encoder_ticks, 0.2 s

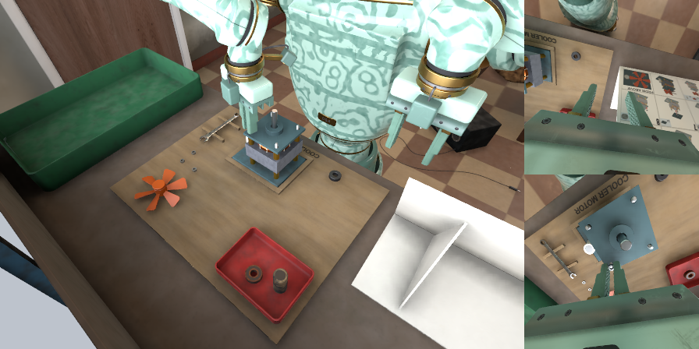R joints 122 19 -98 109 -105 99 -108, 433 -33 957, 0 0 -100, 26 97 0, 9. L joints 150 66 -114 137 151 -109 103, 352 260 1011, 0 0 -100, -1 100 0, 52. Torso joints 225. Base. Camera 777 320 1375, -47 -44 -76, -66 75 -3
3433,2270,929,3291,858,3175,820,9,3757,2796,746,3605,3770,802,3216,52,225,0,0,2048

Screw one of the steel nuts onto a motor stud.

3429,2271,927,3294,854,3170,825,0,3757,2796,746,3605,3770,802,3216,52,225,0,0,2048
